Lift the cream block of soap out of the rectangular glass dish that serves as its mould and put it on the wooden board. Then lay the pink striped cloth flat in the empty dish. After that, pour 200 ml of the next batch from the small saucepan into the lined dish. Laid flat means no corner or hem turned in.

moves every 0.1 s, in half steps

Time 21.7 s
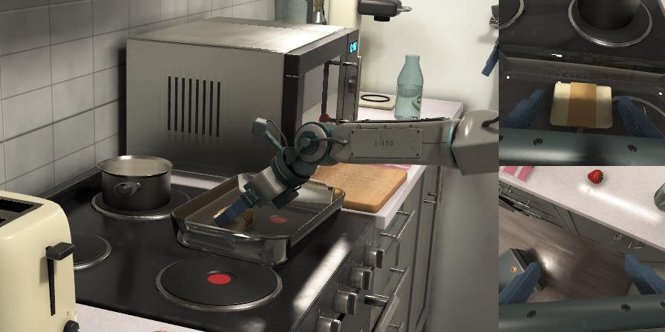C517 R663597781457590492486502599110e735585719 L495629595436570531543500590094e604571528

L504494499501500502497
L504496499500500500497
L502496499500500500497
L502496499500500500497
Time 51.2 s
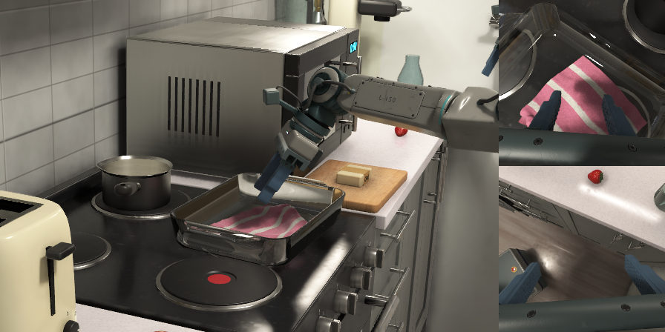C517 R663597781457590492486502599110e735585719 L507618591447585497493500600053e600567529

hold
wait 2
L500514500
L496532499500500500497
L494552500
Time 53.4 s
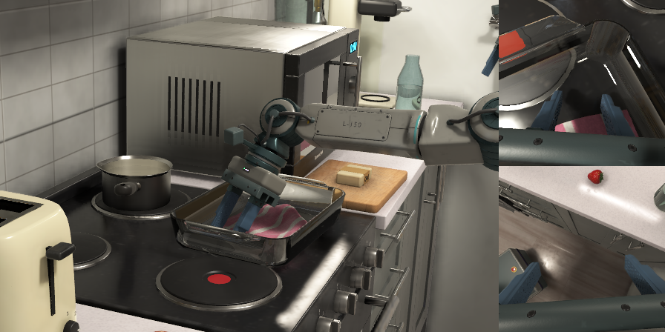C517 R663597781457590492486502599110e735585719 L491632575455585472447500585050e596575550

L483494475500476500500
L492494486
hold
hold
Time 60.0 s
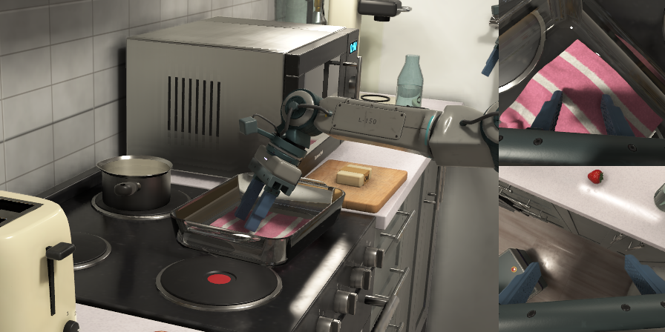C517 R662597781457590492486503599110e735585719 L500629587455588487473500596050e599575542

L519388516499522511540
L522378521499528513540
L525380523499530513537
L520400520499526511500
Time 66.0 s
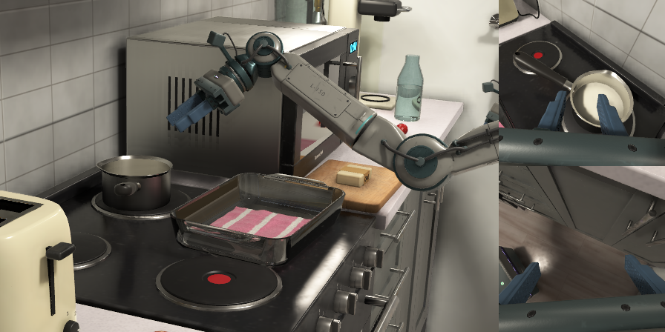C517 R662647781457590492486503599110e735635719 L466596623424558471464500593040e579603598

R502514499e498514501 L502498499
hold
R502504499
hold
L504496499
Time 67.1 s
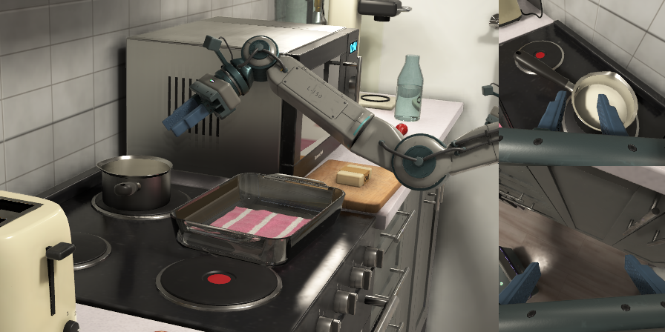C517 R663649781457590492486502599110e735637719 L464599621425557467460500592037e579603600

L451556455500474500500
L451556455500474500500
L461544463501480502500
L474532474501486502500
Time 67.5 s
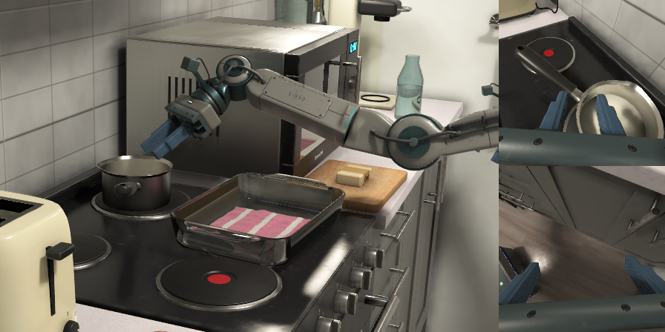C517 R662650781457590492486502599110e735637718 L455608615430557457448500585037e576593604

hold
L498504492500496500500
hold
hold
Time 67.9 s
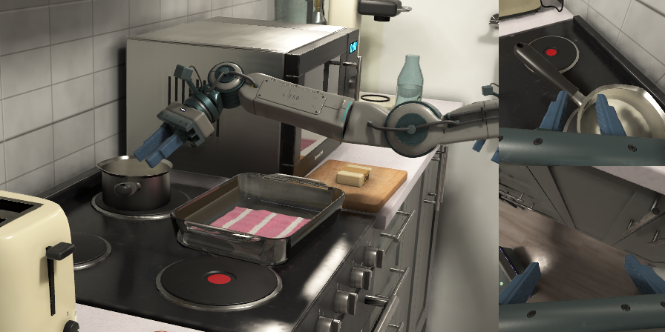C517 R662650781457590492486502599110e735637718 L453611613432557455445500583037e576589606

hold
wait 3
L508494498
hold
hold
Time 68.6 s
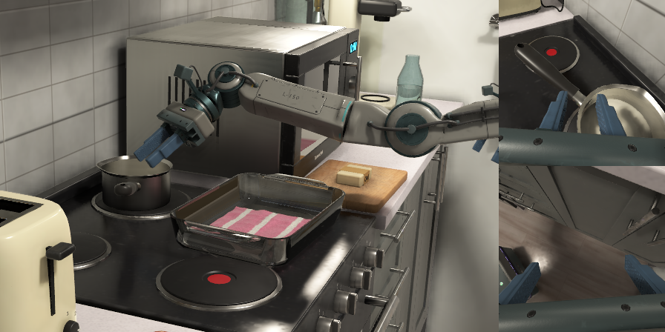C517 R662650781457590492486502599110e735637719 L453611613432557455445500583037e576589605

hold
hold
L506512498
L506528498500500500497
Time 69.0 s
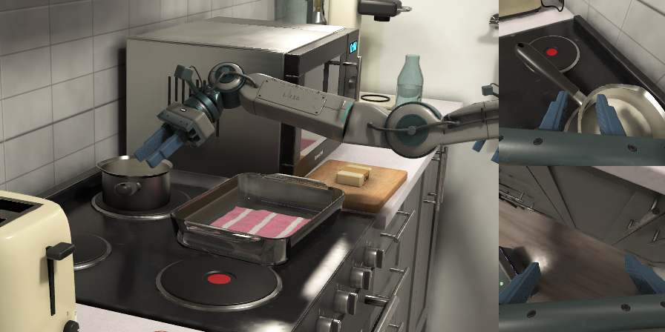C517 R662650781457590492486502599110e735637718 L453612613432557455445500583037e576590605

L506544500
L506550500
L506548500
L506542500
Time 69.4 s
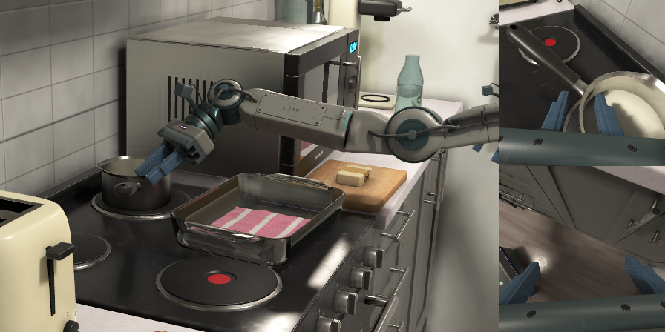C517 R662650781457590492486502599110e735637718 L454620613432557455445500583034e576592605

L506526500
hold
hold
hold
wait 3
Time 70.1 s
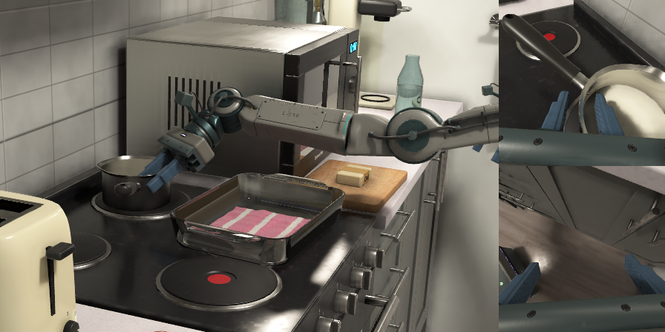C517 R662650781457590492486502599110e735637718 L454623613432557455445500583034e577592606

L506496498501500502466
hold
hold
hold
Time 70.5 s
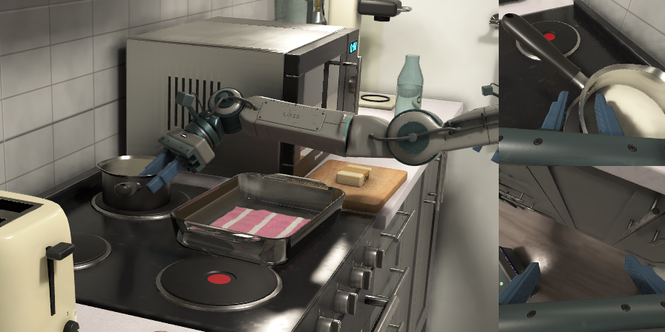C517 R662650781457590492486502599110e735637718 L454623613431557455445500583023e577593605

hold
hold
hold
L506496498498500499500
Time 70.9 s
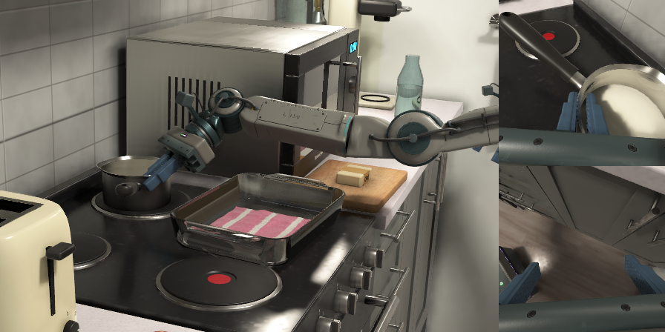C517 R663650781457590492486502599110e735637718 L454623613431557456445498583010e577593605

hold
hold
hold
hold
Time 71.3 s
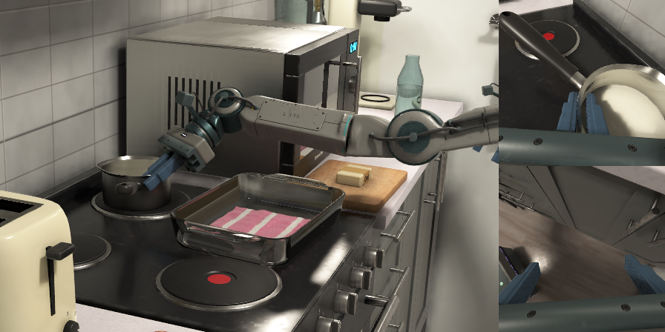C517 R663650781457590492486502599110e735637718 L454623613431557456445498583010e577593605

hold
L507484496
L509470496
L511456495
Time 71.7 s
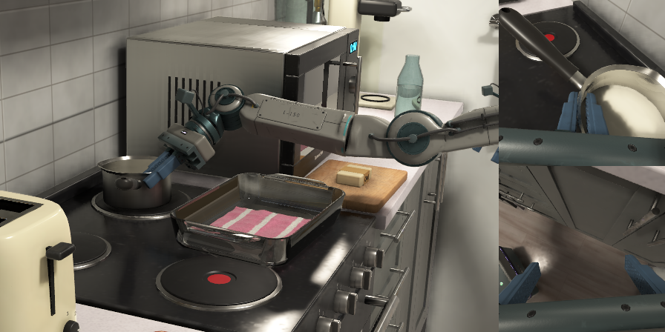C517 R662650781457590492486503599110e735637718 L454621613431557456445499584010e577593605

L513450495
L513450495
L512450497
L510458499
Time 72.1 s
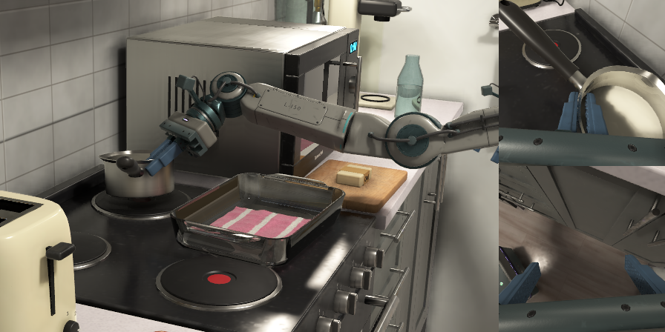C517 R662650781457590492486503599110e735637719 L455615613432558454445501583009e577594604

hold
hold
hold
hold
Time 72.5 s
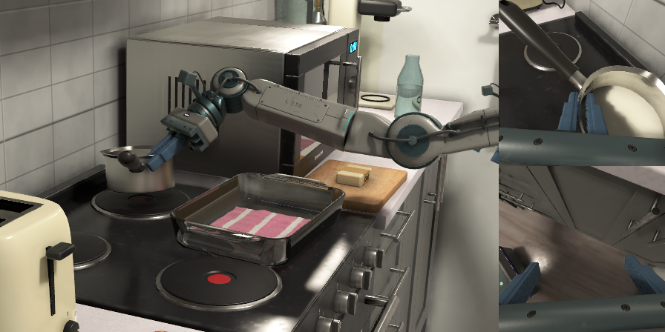C517 R662650781457590492486502599110e735637719 L455613613432557454445501583009e577594604

hold
hold
L508488500
hold
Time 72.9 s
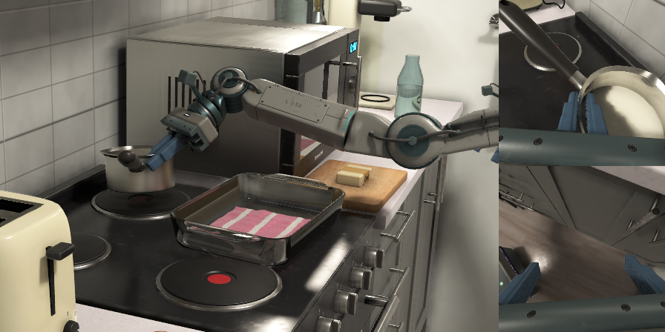C517 R662650781457590492486503599110e735637718 L455613613432557454445501583009e577594604

L506490500
hold
hold
L506490500503500503500
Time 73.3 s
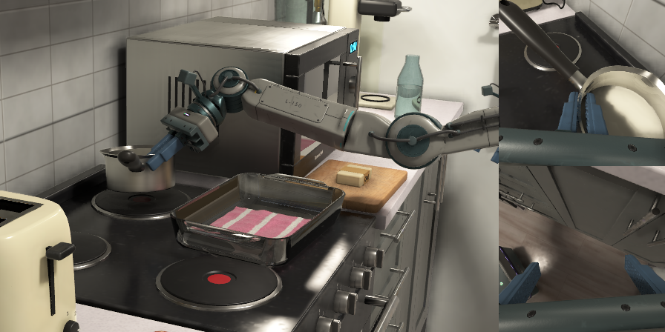C517 R662650781457590492486503599110e735637718 L455613613432557454445501583009e577594604

hold
R504494501 L506488498
R504484501e496484501 L506478498e500478506
R504468501e496468501 L506462498501500502500e500462508
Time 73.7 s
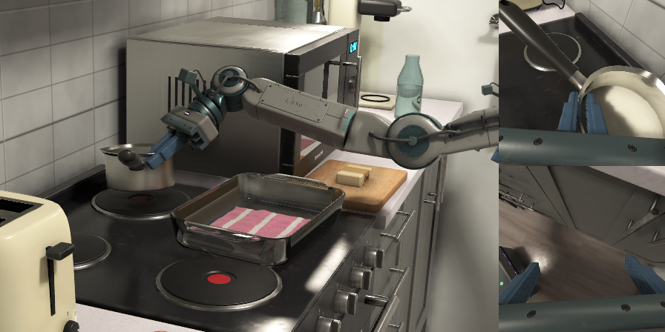C517 R662649781457590492486503599110e735637719 L455613613432557455445500583009e577594604

R504448499e496452501 L506444500e500444508
R506434498e495442503 L508428500e500436506
R506428498e495438503 L508422498e498432507
R504430499e495436503 L508422498e498432507
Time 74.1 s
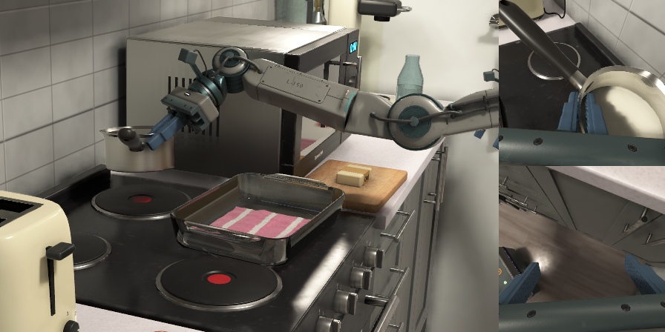C517 R662639781457590492486502599110e735629719 L455602613432557455445500583009e576586604

R504436499e494438502 L506430498e500432506
R504438499e496438501 L506434500e500434506
R504438499e496438501 L506432500e500432506
R504436499e496438501 L506432500e500434506
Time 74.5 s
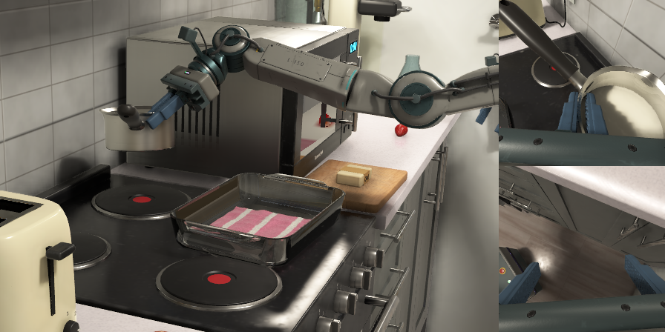C517 R662629781457590492486502599110e735619719 L455592613432557455445500583009e576576604

R504438499e496438501 L508432498e500434506
R504444499e496440501 L508438498e500436506
R504456499e498446499 L508448498e502442506
R504472499
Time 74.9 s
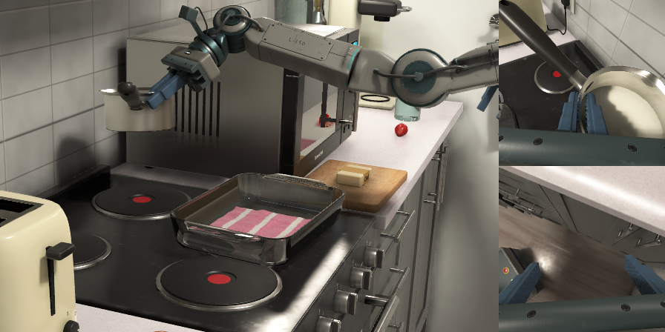C517 R662621781457590492486502599110e735609719 L455584613432557455445500583009e576566604

L506480500
L506490500
hold
hold
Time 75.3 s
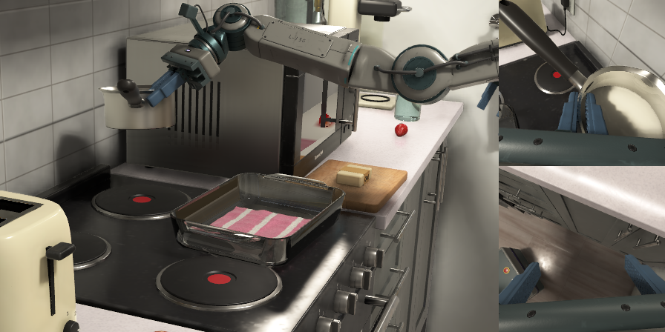C517 R662620781458590492486503599110e735607718 L455583613432557455445500583009e577565604

hold
hold
L516492492
L526496483
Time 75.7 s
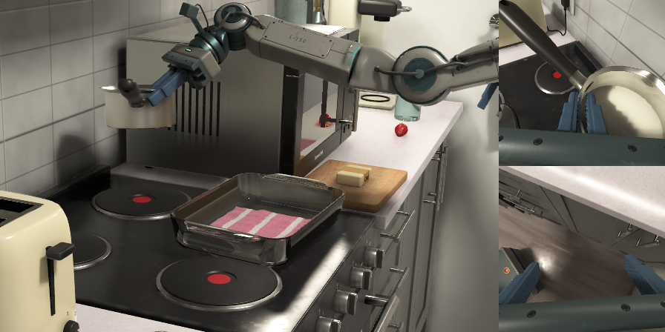C517 R662620781457590492486503599110e735607718 L456583612432557455445500583009e577565603

L542500470
L555502459503502503500
L567506447
L577508440503502503500
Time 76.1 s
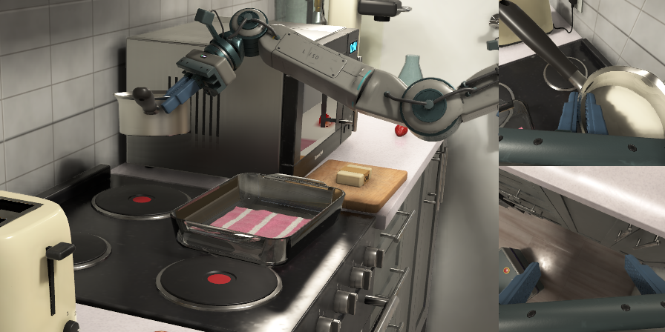C517 R662620781457590492486503599110e735607718 L464585606431557456446499584009e579578593

L583508437
L585510436501502502500
L583510437501502502500
L583510437503502503500
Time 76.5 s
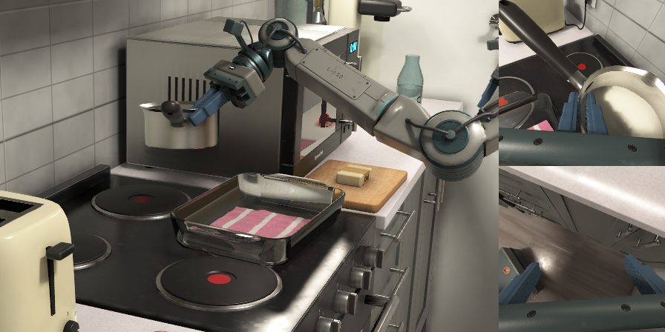C517 R662620781457590492486503599110e735607719 L476588596430557458447499585009e584588573

L582510435503502503500
L584510434503502503500
L584512434502502501500
L584510434502502501500
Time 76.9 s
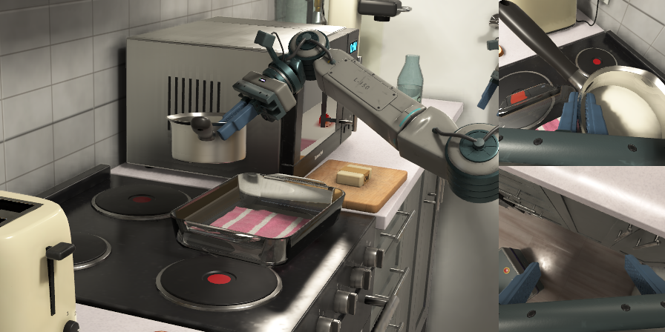C517 R662620781457590492486503599110e735607719 L489591586429557460449497586009e589588549

L582510435
L581510437501502502500
L577510440496502501500
L571506448492504500500
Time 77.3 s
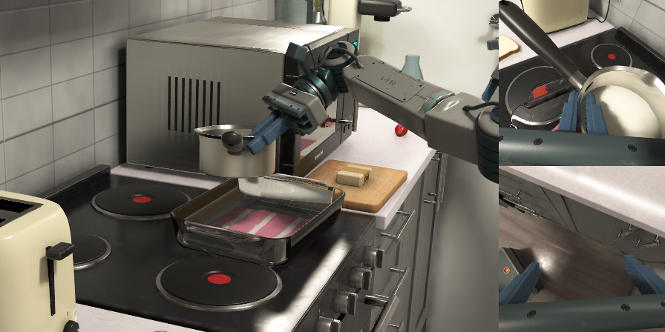C517 R662620781457590492486503599110e735607719 L501594576428557460450498587009e592573525

L558504460485504500500
R504498501 L546500469481504497500
L532498481477502498500
L521496486474502496500
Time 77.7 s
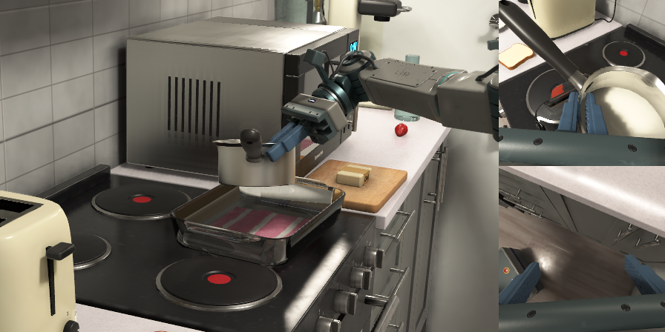C517 R663620781457590492486503599110e735607719 L508595571428553456453509588009e592559517

L517496493474504496500
L515492494474504496500
L515492494472504497500
L515492496473504499500
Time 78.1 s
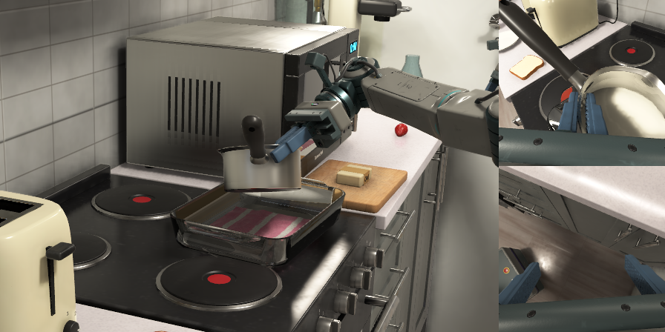C517 R662620781457590492486502599110e735607719 L510595570429548449455524586009e594568519

L514492496475504498500
L512492499479504497500
L510492497483502498500
L508492498487502499500
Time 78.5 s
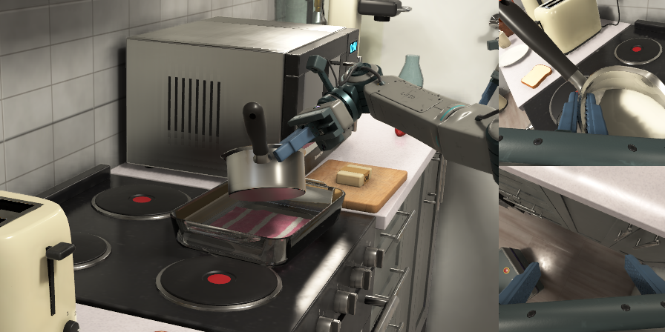C517 R662620781457590492486503599110e735607719 L511595570429543445457536583009e596575521

L508494500490502501500
L507490502492502500500
L505490505492500500500
L503490505492500500500
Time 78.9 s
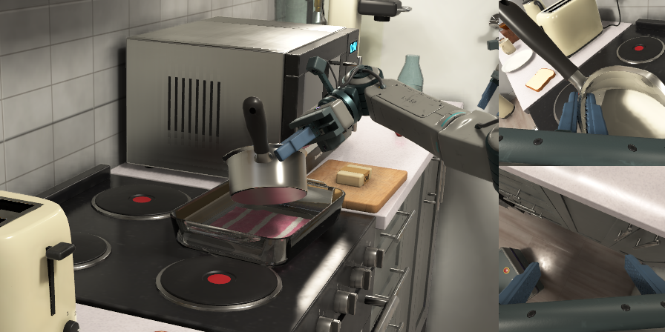C517 R662620781457590492486502599110e735607719 L511595570429540443458541581009e596578523

L504490507492500502500
L504490507492500502500
L503488505492500500500
L503488505492500500500
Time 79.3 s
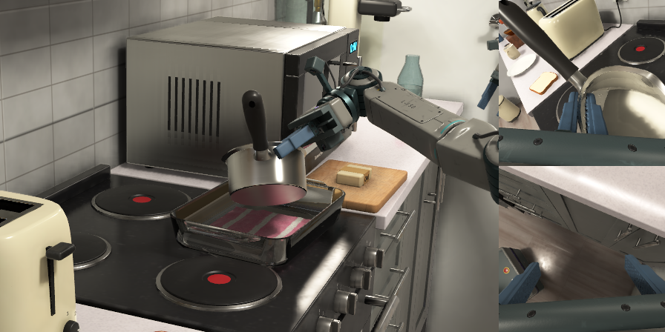C517 R662620781457590492486502599110e735607719 L511594571429538441458545579009e597583526

L505490505492500500500
L503490505492500500500
L503490505492500500500
L503490505490500501500
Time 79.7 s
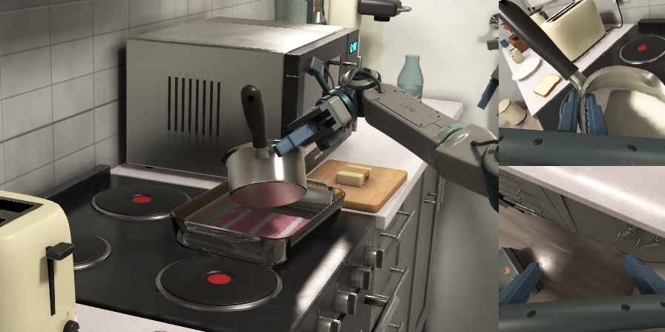C517 R662620781457590492486502599110e735607719 L511594572429535439459549576009e598587529

L504490507490500503500
L506490507492500500500
L504488507492500500500
L503488505492500500500
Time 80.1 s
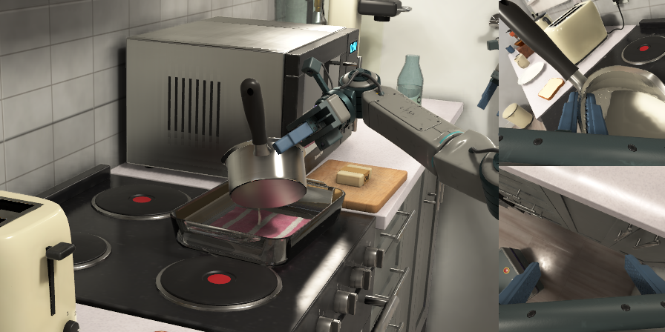C517 R662620781457590492486502599110e735607719 L511593573429532437459554574009e598590532

L503490505492500500500
L503490505492500500500
L504490507492500500500
L506490507492500500500
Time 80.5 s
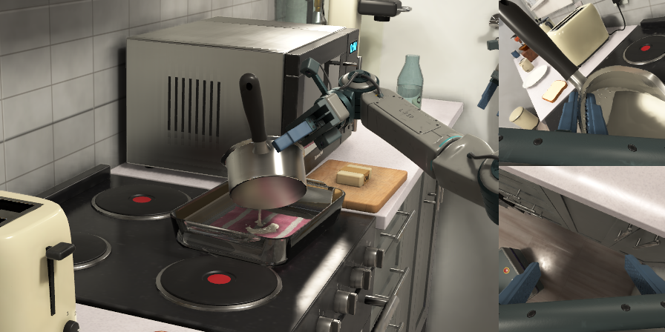C517 R662620781457590492486502599110e735607719 L510593574430530435459558571009e599593535

L506490507490500501500
L503488505490500501500
L503490505490502501500
L503490505492502500500
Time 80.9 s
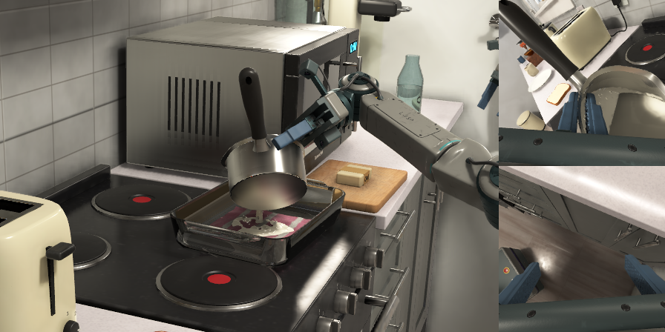C517 R662620781457590492486502599110e735607719 L510592575430526434460562567009e600596538

L503490505492500502500
L504490507492500500500
L504490507492500500500
L504490507492500500500
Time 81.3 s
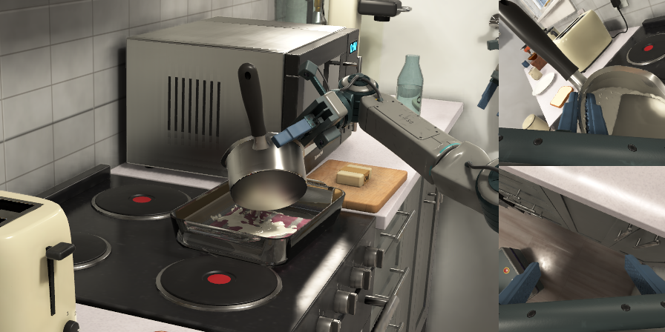C517 R662620781457590492486502599110e735607719 L510592576430523433460565564009e600598541

L503490505490500501500
L503490505490500501500
L503490505490500501500
L503490505492500500500
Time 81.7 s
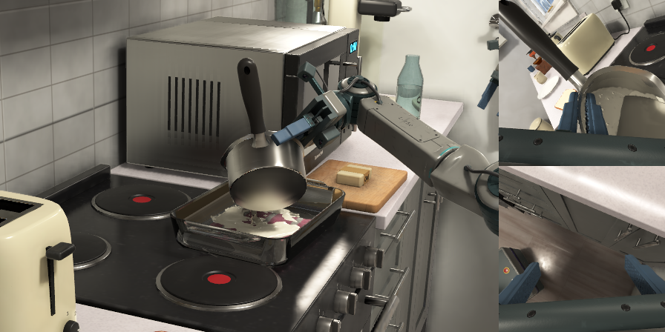C517 R662620781457590492486502599110e735607719 L510591577430520432461569560009e601600543

L504488507492500500500
L504488507492500500500
L503490505492500500500
L505492505492500500500
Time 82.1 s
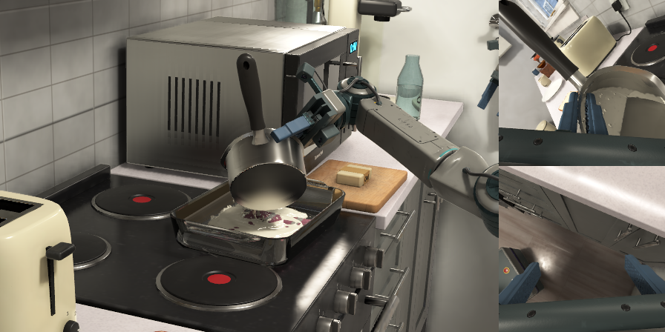C517 R662620781457590492486502599110e735607719 L510590578430517431461572557009e601602546

hold
hold
hold
hold
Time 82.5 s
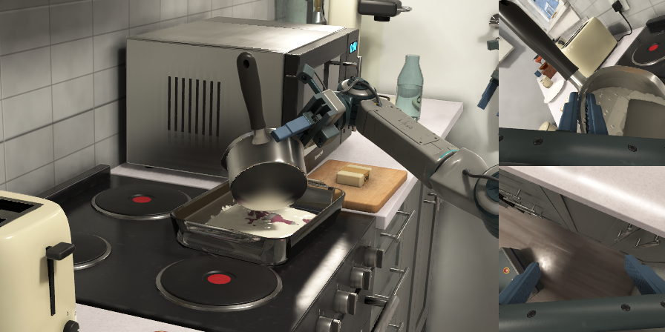C517 R662620781457590492486502599110e735607719 L510590579430516430461573556009e602602546

hold
hold
L502496499
hold
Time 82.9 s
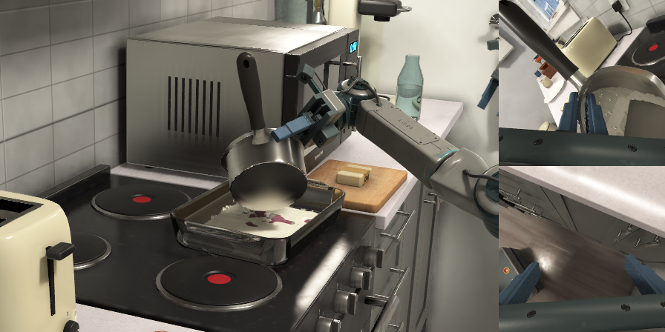C517 R662620781457590492486502599110e735607719 L510590579430516430461573556009e602603546

hold
hold
hold
hold
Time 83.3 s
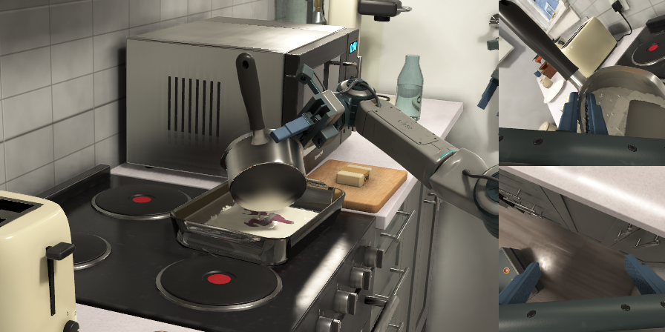C517 R662620781457590492486502599110e735607719 L510590579430516430461573556009e602603546

hold
hold
hold
hold
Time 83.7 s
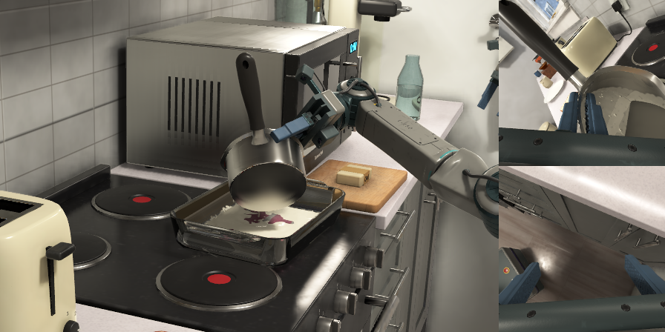C517 R662620781457590492486502599110e735607719 L510590579430516430461573556009e602603546

hold
hold
hold
hold
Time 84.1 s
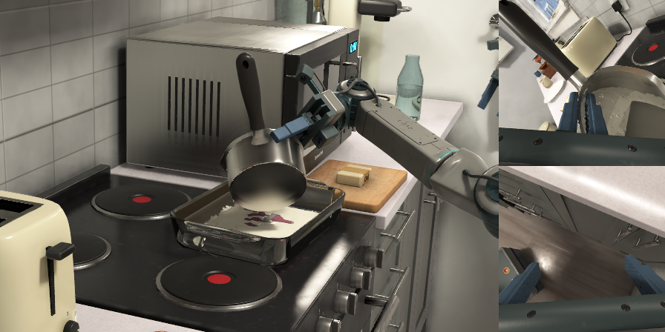C517 R662620781457590492486502599110e735607719 L510590579430516430461573556009e602603546

hold
hold
hold
hold
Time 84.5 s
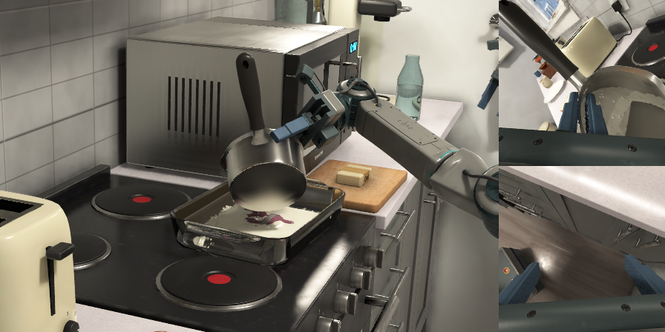C517 R662620781457590492486502599110e735607719 L510590579430516430461573556009e602603546

hold
hold
hold
hold
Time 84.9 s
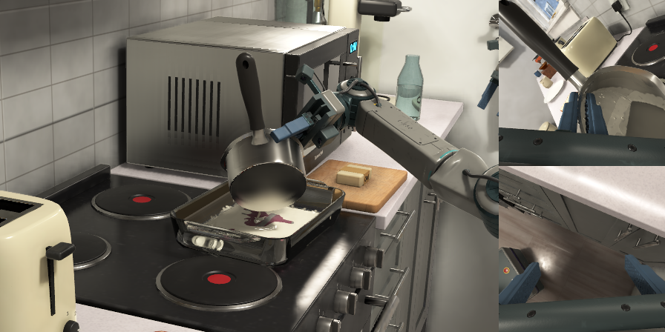C517 R662620781457590492486502599110e735607719 L510590579430516430461573556009e602603546

hold
hold
hold
hold
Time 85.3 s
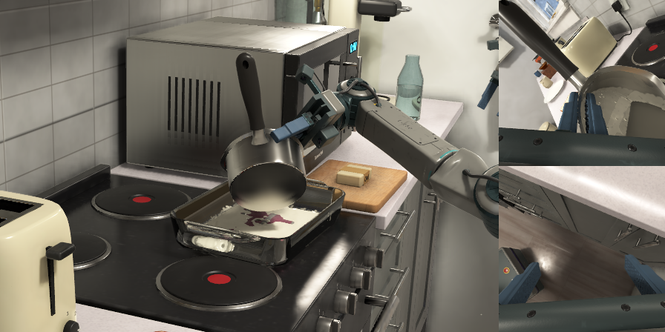C517 R662620781457590492486502599110e735607719 L510590579430516430461573556009e602603546

hold
hold
hold
hold
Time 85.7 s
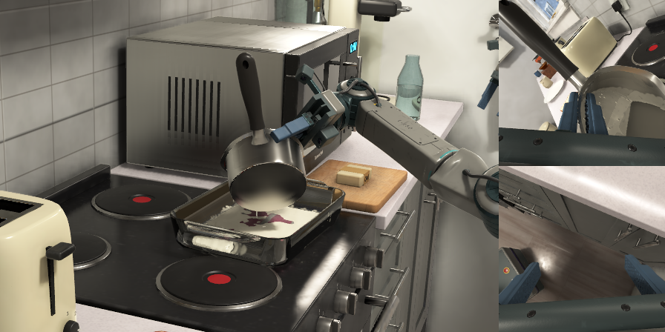C517 R662620781457590492486502599110e735607719 L510590579430516430461573556009e602603546

hold
hold
hold
hold
